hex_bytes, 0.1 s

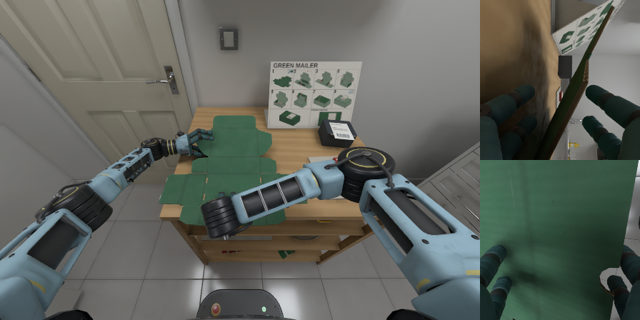R -40 517 241, 0 89 45, 0 45 -89, 104, tips 19 -61 131, 19 60 131, -19 60 131, -19 -61 131. L -123 446 515, 95 9 30, 9 -100 1, 50, tips 19 33 131, 19 -33 131, -19 -33 131, -19 33 131. Base. Head 0 47. Camera 503, 0 73 68, 100 0 0

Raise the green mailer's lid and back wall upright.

80080080080080080033980080F8018008008008008008008008008007DD8407F07EF7E08D08DD800800800800800800800800800800800800800800800800800
